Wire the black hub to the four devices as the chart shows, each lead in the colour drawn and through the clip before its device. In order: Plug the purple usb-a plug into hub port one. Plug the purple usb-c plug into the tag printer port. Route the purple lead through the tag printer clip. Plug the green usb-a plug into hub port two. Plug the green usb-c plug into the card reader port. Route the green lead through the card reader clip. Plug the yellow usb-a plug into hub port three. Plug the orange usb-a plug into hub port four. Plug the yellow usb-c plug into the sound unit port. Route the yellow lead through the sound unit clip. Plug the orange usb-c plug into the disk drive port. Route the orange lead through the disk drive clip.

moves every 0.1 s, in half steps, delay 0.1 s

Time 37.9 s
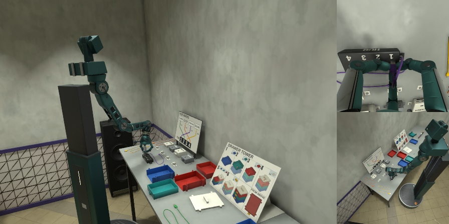C513 R441698714496599511513490599012t500484638i514508638m491505635e401623679

hold
R503498501498498508500t500505497i494496496m501500499
R504498499496498517500m501499499
R506496501493500522500
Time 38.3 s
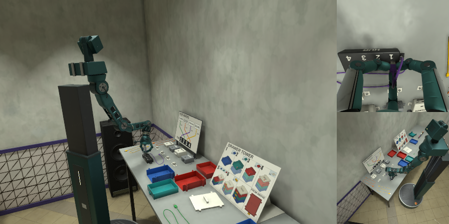C513 R440698714493599510512491599011t500484638i514508638m491505635e402623680

R506498501489500524500
R507502503494500513500t500506496i492495495m502499499
R506504501502500499500t500507496i491495494m503498498
R504504499504500495500
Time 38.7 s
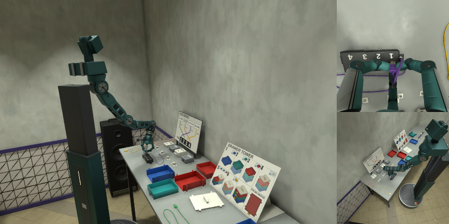C513 R441697714479598505513498599011t500484638i514508638m492505634e411616687

R504502499
R506502501m501499499
R507502503
R508502505
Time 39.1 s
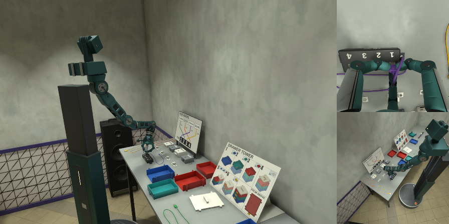C513 R442698714482598507513496599010t500485638i514508638m493504634e411617686

R507500503
R506500501
R506500498t500507495i491494494m503498498
R505502497t500508495i490494493m504498497
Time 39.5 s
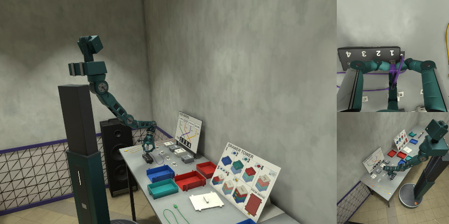C513 R443698715481598507513496599011t500485638i514508638m492505635e412616687

R505502497
hold
R503500498
hold
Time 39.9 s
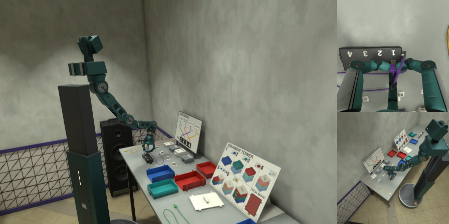C513 R444698714481598507513496599011t500485638i515508638m492504635e412616686

hold
hold
R502502499506502484500
R498502497510504472500
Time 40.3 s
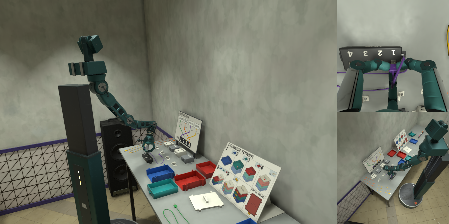C513 R444698714481598507513496599011t500485638i515508638m492504634e412616686

R497502495509504477500
R499502496503502486500
R500502500497502488500
R500502500495502484500
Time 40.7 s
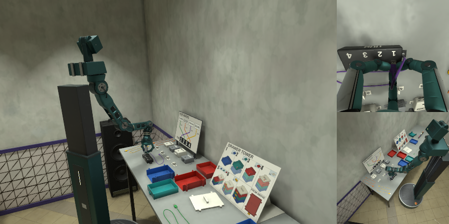C513 R443698713496599512513488598011t500485638i515509638m492504634e403622679

R498504501494502483500
R498502501494500483500
R499504503495500484500
R499506503496500486500
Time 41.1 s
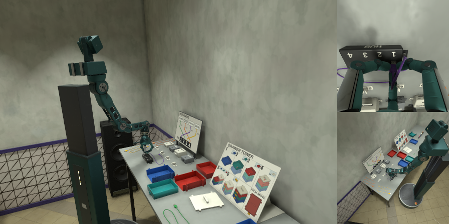C513 R443699714507599508513491599011t500485638i515509638m492504634e398624679

R499506503498502489500
R499508503t500508494i489493493m505498497
R501506502501500497500t500509494i488492492
R501506502i488492492m505498496
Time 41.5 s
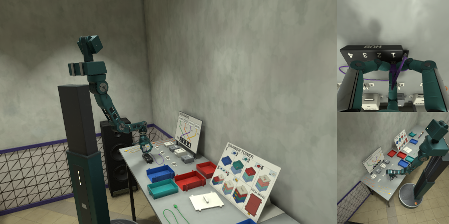C513 R442699714514599506513492599011t500485637i515509637m493504634e396625678

Rt500510494i487492492m505497496
Ri487492492
Ri487491491
R504508502i487491492
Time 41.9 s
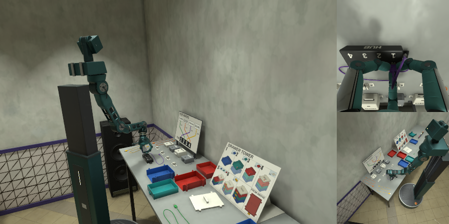C513 R442699714515599506513492599010t500485637i515509637m493504633e396625678

R502512503500500500500i487491492
R502516503i487491492
R504518502i487491492m505498497
R504520502t500510494i487491492m505498497
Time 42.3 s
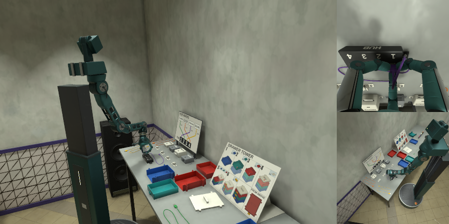C513 R442700714514599506513492599010t500485637i515509637m493504633e396624679

R502522503i485491490m506496495
R502524503t500511493m507496494
R504528502t500512493i483490489m508495494
Rt500513492i483490488m509495493
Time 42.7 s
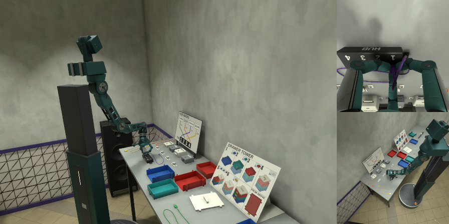C513 R442701714515599506513492599010t500485637i515508637m493504633e397624679

R503520501500500500500t500515491i481489486m511494492
Rt500516490i479488485m512493491
hold
hold
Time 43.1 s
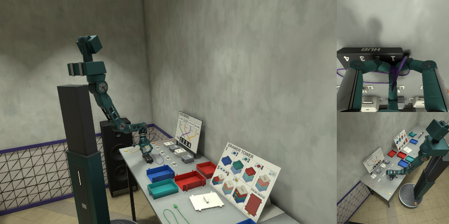C513 R442702714514599506513492599010t500485636i515509636m493504632e397624680

R503516501506500501500
R503514501509500503500
R503510501
R502506503503500501500
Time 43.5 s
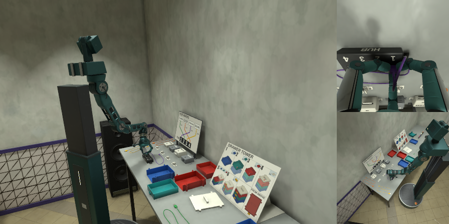C513 R442702714513599509513489599010t500485636i515508636m493504633e397625678

hold
Rt500514491i481489486m511494491
Rt500514492i482489487m510494493
Rt500513492i483490487m509495493
Rt500510494i487492491m507496495
Rt500503498i495497497m503498498
